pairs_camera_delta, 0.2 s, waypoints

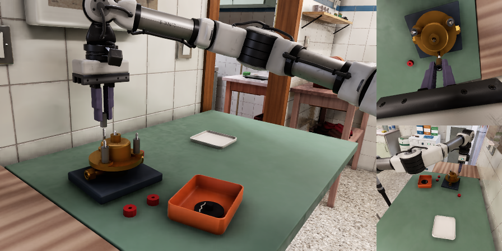R -190 -24 661, -5 96 29, -69 17 -71, 14. Base. Camera 1183, 5 -96 -29

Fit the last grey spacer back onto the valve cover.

position x=-1 y=+13 z=+3 grip=-14
